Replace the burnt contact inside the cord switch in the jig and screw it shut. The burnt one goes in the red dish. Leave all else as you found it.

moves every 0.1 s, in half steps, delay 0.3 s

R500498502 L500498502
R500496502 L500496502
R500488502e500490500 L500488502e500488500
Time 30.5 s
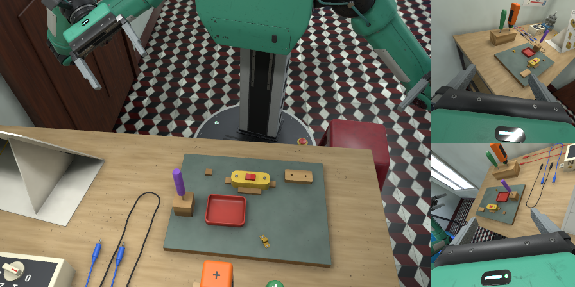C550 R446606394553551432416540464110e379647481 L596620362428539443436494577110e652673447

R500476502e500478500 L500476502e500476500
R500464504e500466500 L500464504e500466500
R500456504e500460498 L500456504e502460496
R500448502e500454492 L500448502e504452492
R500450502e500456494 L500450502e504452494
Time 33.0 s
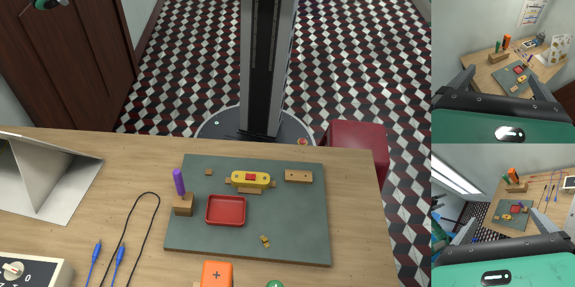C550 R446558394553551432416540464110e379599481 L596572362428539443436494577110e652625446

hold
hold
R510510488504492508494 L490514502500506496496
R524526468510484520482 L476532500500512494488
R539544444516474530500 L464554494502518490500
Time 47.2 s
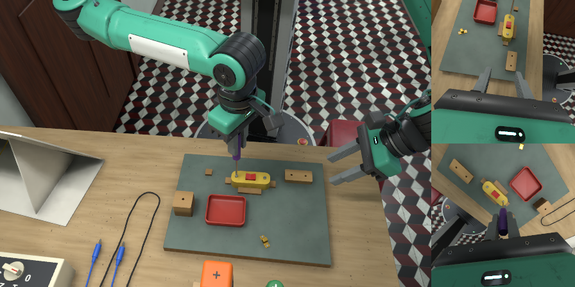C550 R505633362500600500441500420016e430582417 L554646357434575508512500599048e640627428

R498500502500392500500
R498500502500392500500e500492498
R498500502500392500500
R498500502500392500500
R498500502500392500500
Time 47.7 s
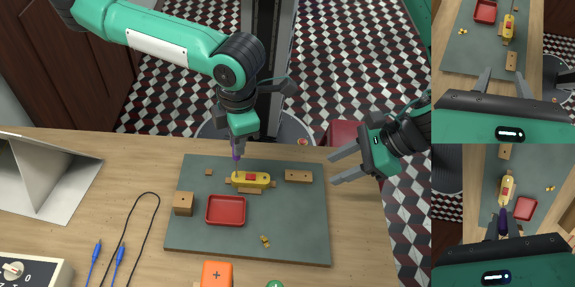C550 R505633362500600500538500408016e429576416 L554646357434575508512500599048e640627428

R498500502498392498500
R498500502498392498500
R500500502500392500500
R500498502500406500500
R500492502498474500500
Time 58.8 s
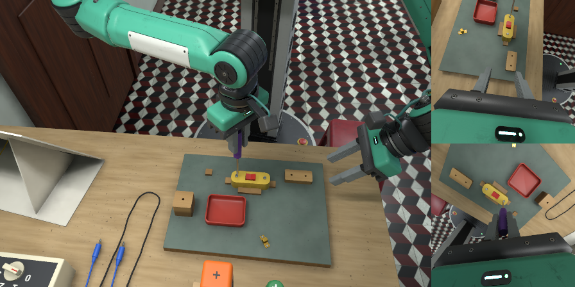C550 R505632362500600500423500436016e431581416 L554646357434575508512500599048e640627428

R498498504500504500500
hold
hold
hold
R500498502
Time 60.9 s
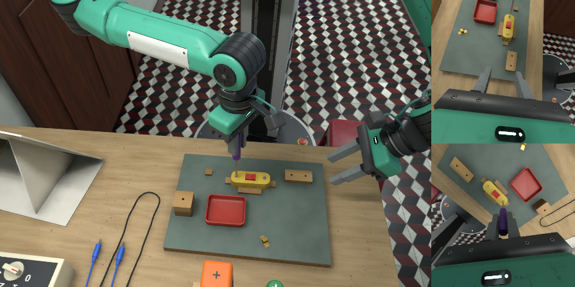C550 R505633362500600500436500423016e430579416 L554646357434575508512500599048e640627428

R498502502500384500500
R498502502500384500500
R498502502500382500500
R498502502500382500500
R498502502498382500500
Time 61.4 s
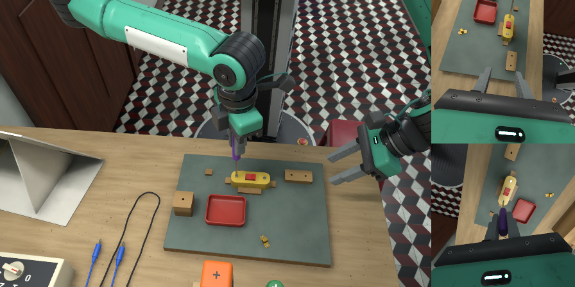C550 R505633362500600500551500414016e429574415 L554646357434575508512500599048e640627428

R498502502498382500500e500498500
R498500502500382500500
R498500502500382500500
R498496502500428500500
R498490502498512500500
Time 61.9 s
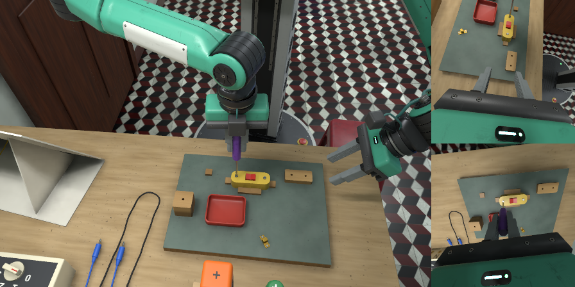C550 R505633362500600500600500508016e429570414 L554646357434575508512500599048e640627428

R500488502498576500500
R500492504500604500500
R500496504500614500500
R500498502500618500500
R500498504500618500500
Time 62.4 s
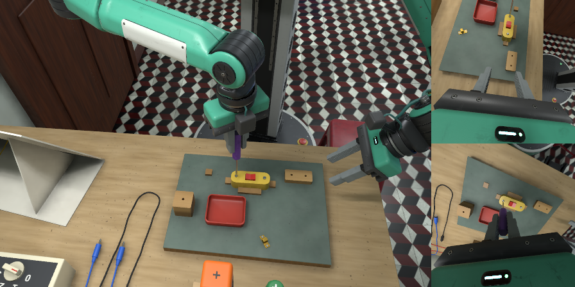C550 R505632362500600500594500533016e428569414 L554646357434575508512500599048e640627428

R500498504500618500500
R500498502500618500500
R500498502500618500500
R500498504500618500500e504524504
R500498504498618500500
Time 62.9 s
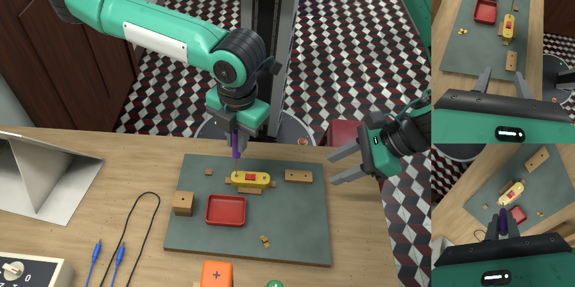C550 R505631362500600500572500431016e429572415 L554646357434575508512500599048e640627428

R498500504498618502500
R500500504500618500500
R500500502500618500500
R500500502500618500500
R500500502500590500500
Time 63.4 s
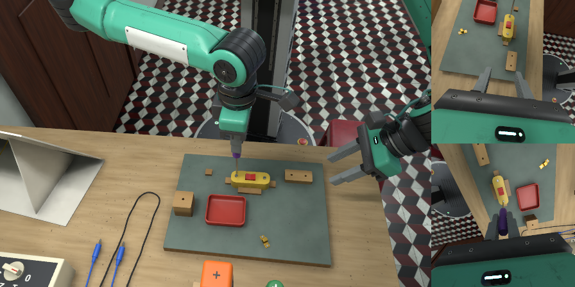C550 R505631362500600500480500402016e429577416 L554646357434575508512500599048e640627428

R500498504500544500500
hold
hold
R498498502
hold
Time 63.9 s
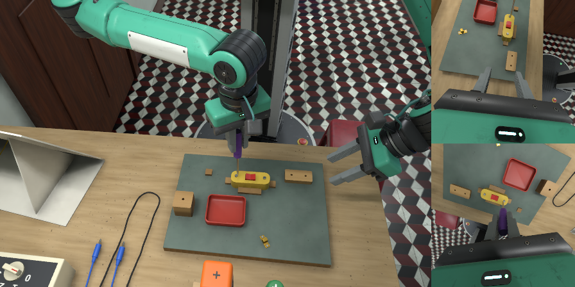C550 R505632362500600500408500462016e430581416 L554646357434575508512500599048e640627428

hold
R498498502
hold
R498498502
R498498502
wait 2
R498500502500496500500
R496502502500494500500
R496500502500494500500
R496500500
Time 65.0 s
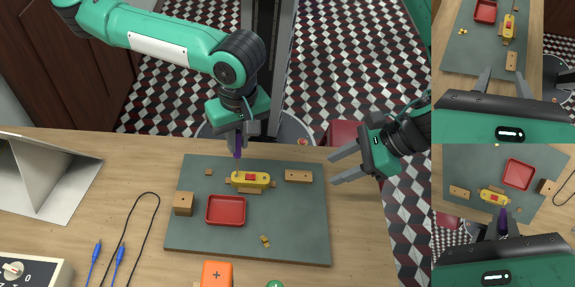C550 R505632362500600500408500462016e430581416 L554646357434575508512500599048e640627428

R496500498
R496500500498498500500
R498500502498482500500
R500500504498460500500
R502500504498430502500
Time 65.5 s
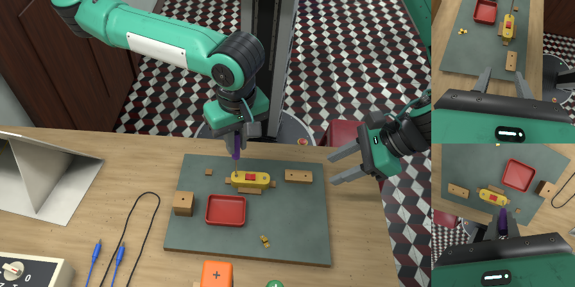C550 R505632361500600501409500458016e430580416 L554646357434575508512500599048e640627428

R500500502500404500500
R498500502500394500500
R498500502500392500500e500492498
R498500502500392500500
R498500502500392500500
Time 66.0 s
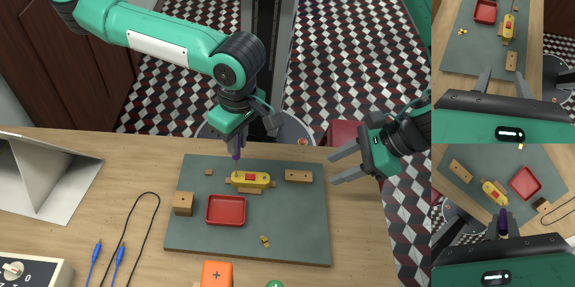C550 R505633362500600500441500419016e430578416 L554646357434575508512500599048e640627428

R498502502498392500500
R498502504498392500500
R498502502500392500500
R498502502500392500500
R498502502500392500500
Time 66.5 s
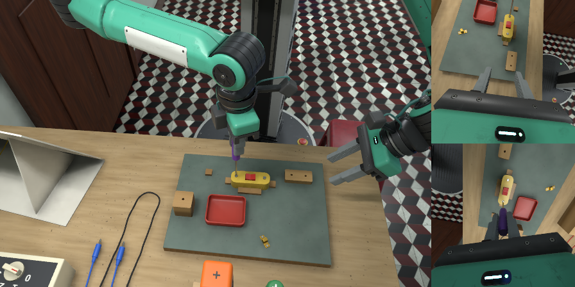C550 R505633362500600500538500408016e429574415 L554646357434575508512500599048e640627428

R498500502500392500500
R498500502500392500500
R498498502498404500500
R498494502498474500500
R498488502500550502500
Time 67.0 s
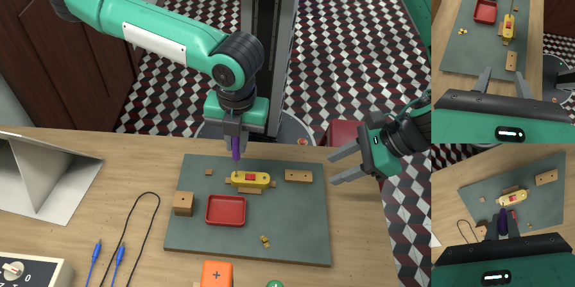C550 R505633362500600500597500475016e429570414 L554646357434575508512500599048e640627428

R498488502500594502500
R500494504498610500500e502518502
R500498504500616500500
R500498502500618500500
R500498502500618500500
